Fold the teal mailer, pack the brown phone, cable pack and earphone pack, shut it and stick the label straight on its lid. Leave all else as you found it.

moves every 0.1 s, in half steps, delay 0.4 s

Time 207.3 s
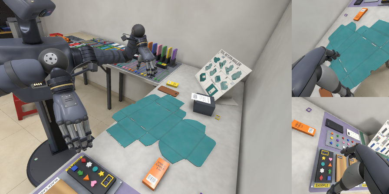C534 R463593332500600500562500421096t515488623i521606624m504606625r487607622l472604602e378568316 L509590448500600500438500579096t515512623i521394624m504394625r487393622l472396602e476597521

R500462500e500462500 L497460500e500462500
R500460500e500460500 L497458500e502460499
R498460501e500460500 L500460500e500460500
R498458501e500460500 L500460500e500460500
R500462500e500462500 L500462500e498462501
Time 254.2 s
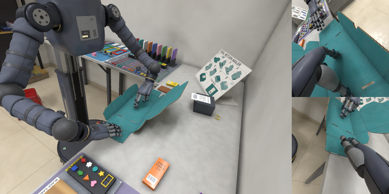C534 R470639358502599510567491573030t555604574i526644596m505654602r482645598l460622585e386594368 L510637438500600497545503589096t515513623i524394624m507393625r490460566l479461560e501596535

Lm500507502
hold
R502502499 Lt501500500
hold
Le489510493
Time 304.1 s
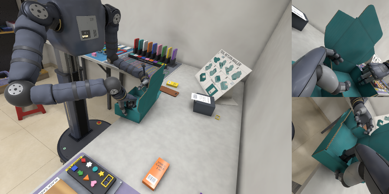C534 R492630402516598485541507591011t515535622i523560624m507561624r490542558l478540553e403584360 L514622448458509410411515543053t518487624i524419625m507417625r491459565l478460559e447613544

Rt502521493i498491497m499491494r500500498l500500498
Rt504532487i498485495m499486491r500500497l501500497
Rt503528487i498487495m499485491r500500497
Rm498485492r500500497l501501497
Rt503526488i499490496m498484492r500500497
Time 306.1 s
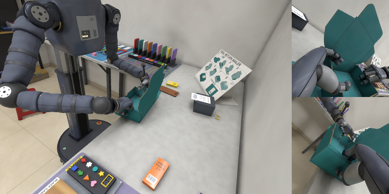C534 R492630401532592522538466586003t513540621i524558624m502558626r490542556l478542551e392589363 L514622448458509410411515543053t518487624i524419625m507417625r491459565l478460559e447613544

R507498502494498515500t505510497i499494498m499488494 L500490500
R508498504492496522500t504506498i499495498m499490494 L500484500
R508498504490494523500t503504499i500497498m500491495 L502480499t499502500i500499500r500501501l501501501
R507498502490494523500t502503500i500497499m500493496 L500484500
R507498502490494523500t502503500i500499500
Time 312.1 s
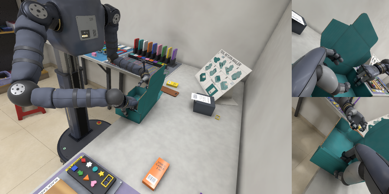C534 R494631402509599512542486590005t515534624i523554625m506554624r490544555l478542550e405584361 L514615451458509410411515543056t515489624i524418625m506418625r491460566l479461559e447612547

R510432522495500504500t500485500i500518500m500518500r500498504l501498505 L482514554524508473500
R522452546489500506500t500488500r500496505l500499504 L480518542524508473500
R535488565485500507500m500510501r500498506l500499503 L480520539524510473500
R537522568484500508500i501504501r500500504l500499504 L480520539524510473500
R524552542489500506500r500501503l501499504 L480520539524508473500
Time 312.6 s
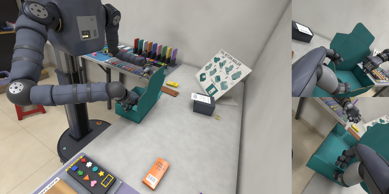C534 R494621403506599512543487590020t515527624i523562625m506562625r490543557l478541551e406582359 L513612471457525413415521548056t515489624i524418625m506418625r491460566l479461559e446605563

R507570515496500501500i500501500r500500502l501500504 L479518538524508473500
R498574501r500500502 L476518537526508471500
R499566498r500500502 L475520536527510473500
R499550498 L478520536525510474500
R500536500 L480520539524508473500
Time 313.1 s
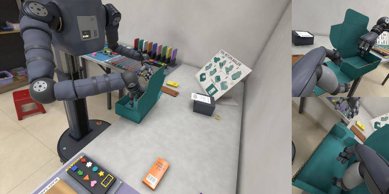C534 R501625416500600500543500590044t515517624i524576626m506576626r490541564l479539558e421582364 L508618483461555426427530561056t515489624i524418625m506418625r491460566l479461559e442598573

R498524501m501501500 L477520539524508473500
L478522536525508474500
R497524497t499503500 L481522534525508474500
Rm500502500 L482522535524510473500
Rm500501500 L479522535524510473500
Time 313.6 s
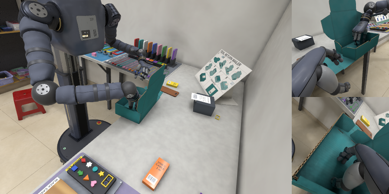C534 R502636416501600500543500590045t516515624i523576625m506575625r490540566l479539560e419587368 L502624495475580446441532574056t515489624i524418625m506418625r491460566l479461559e436590580

Rt499506500i500498500m500498500r500500499l500500499 L479524535525508474500
Rt500510499i500496500m500496499r500500497l500500497 L479524535525508474500
Rl501500497 L481522534524508475500
Rr500500497 L490512519514504486500
Rt499509499r500500497l501501497 L499504506505502496500
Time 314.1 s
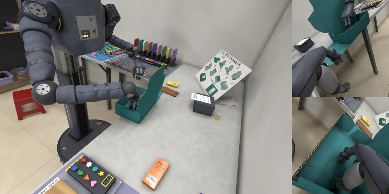C534 R502636417501600500543500590046t516515624i523576625m506576625r490540566l479539560e420587368 L496631506495594468455527585056t515489624i524418625m506418625r491460566l479461559e426582584

Rt499507500i500497500m500501501
Rt499506500r500500497l500500498
Rm500502501r500501498l500501498 L503500497
Rt499505500i500498500l500500499
Rt499504500i500499500r499501501l500500501 L503500495
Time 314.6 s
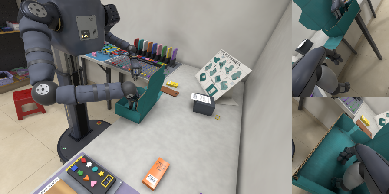C534 R502636416501600500543500590044t516516624i524576625m506572624r490540561l479540555e420587368 L493635513508598481463521591056t515489624i524418625m506418625r491460566l479461559e418576585

Rm500501500r499500502
Rt499503500r500500503l500500502 L505502496
Rl500500502
Rt499504500
Rt499506500i500498500
Rr500500499l501500499 Lt505498501i500496500m500499500
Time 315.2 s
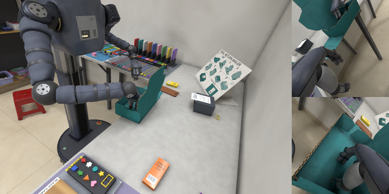C534 R502636416501600500543500590045t516515624i524576625m506574625r490541560l479540555e420587368 L494635512508598480463521590056t515489624i524418625m506418625r491460566l479461559e419577585

Lt530481499i501484499m500489501r500501504l500500502
Lt551458486i502464491m500466499r498491534l500501514
Lt548438468i502454481m499446488r494450554l493478540
Lt518431456i502459475m498451483r493405532l483435536
Lt490446463m498463477r494405496l479422512
Lt484469478i501489490m499486489l487440487
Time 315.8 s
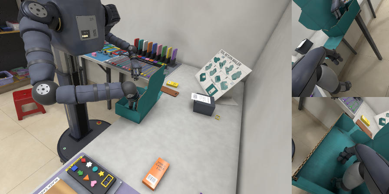C534 R502636416501600500543500590045t516515624i524576625m506574625r490541562l479540556e420587368 L494635512508598480463521590056t525485625i524412625m506415626r491461567l479461560e419577585

Lt489487491i500495495m500492492l496477487
R496524498 Lt495495496m500497497r500495495l501492492
L511500491502506506500t497499500l501496496
L526500479505514516500
L539500468509522524500t499500501
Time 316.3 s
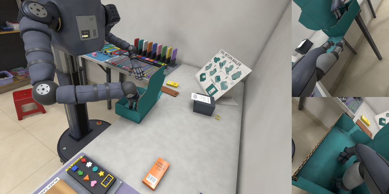C534 R502636416501600500543500590045t516515624i524576625m506574625r490541561l479540555e420587368 L494635512507598480463521590031t561401577i527359599m505350605r483360603l459386594e419577585

L543500468511524527500l500499499
L539500466511524527500l500499498
L537498463510524525500
L536498455507522525500t501500500
L533498445506522526500l499499499
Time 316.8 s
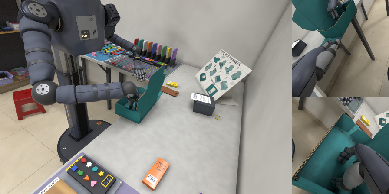C534 R502636416501600500543500590045t516515624i523576625m506574625r490541561l479540555e420587368 L497635508496599484471514595029t556396575i527357597m505347602r482355597l460377585e434580588

Rt499505500 L525494433505522525500t501500500
Ri500499500 L521492424503518523500
L513494420504516520500t499500500l500499498
L506494418504518517500t497499500
L497494423503524513500
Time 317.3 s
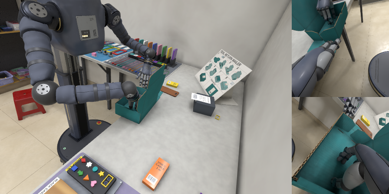C534 R502636417501600499543500590045t516515624i524576625m506574625r490541561l479540555e420587368 L505634498469595498491499600030t557396575i527357597m505347602r482355597l461378586e470585582

L487496430502530509500t499499500l500499499
L493498462
L508502509499492498500l500501500
Rt499505500i500498500 L516504541497476497500t498499500i502500500l500500499
Rt499505500 L515504547498478494500l498499498
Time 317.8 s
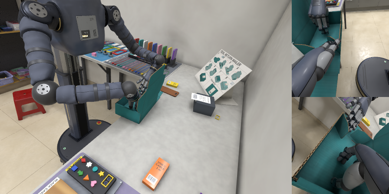C534 R502636417501600499543500590045t516515624i524576625m506574625r490541561l479540555e420587368 L506632477453588510512495599029t555396575i526357597m505347602r482355598l460378587e489594559

L510504541497486493500t501500500e468488546
L506504536498488491500t499500500
L502506537498488488500
L497508541496488485500t501500500i499500500
L486512543495484481500t501500500
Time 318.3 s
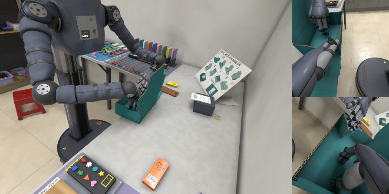C534 R502636417501600499543500590045t516515624i524575625m506574625r490541561l479540555e420587368 L507632480453588508508495600029t555396574i527356596m505347602r482355597l460378586e488593562

L472514538494480477500t501500500
L462516533493480475500
L460516530494480474500
L460518530494478474500
Rt499505500 L460518530493478475500t501500500
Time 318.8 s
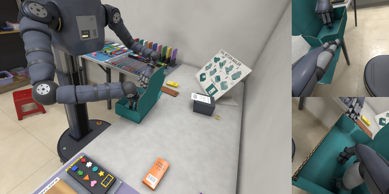C534 R502636417501600499543500590045t516515624i524576625m506574625r490541561l479540555e420587368 L506634491465594498494500600029t556396574i527357597m505347602r482355597l460377585e476588577

L460522527493478475500
L461532522494476477500e373488490
L465548508496474483500t499500500e383508466
Re494502499 L470568486497472490500t498499500e400532440
L480562475497478497500
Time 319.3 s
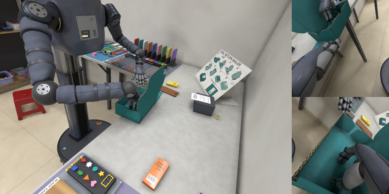C534 R502636417501600499543500590045t516515624i524576625m506574625r490541561l479540555e420587368 L496638500491599486474512596029t556396574i527357597m505347602r482355597l460377585e447581589

L492532484499490498500t499500500
hold
hold
hold
hold
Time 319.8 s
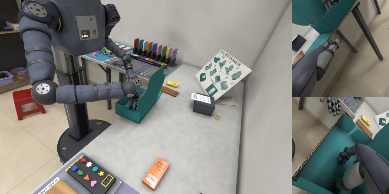C534 R502636417501600499543500590045t516515624i523576625m506574625r490541561l479540555e420586368 L488651500509598482455521587029t556396574i527357597m505347602r482355598l460377585e418584579

L523500481501492502500
L543500468498486501500
L547492469496490498500
L540486480493498495500
L535476489489508493500
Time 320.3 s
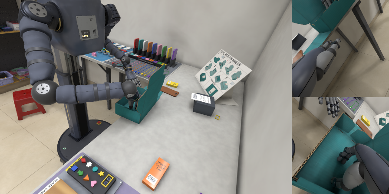C534 R502636417501600499543500590045t516515624i524576625m506575625r490541561l479540555e420586368 L487652499510598481454521586029t556397574i527357597m505347602r482355598l460377585e417584578

L529470494485520491500e571478559
Rt500504500 L530470496487528493500e594466568
Rt500503500i500500501r500500501l500500501 L533472496489532496500e606464561
Rt500502500m500501500 L537470495493534498500m499497496e605468544
Ri500501500 L537468495494534499500m499496495e591476527
